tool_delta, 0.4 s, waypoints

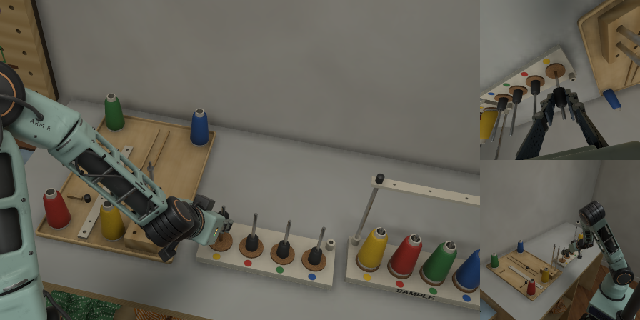R 11 907 684, 32 75 58, -88 0 48, 26. Base. Camera 1028, 4 72 69, 100 -6 0

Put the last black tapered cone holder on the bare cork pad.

R537499540500500500474 B500500500
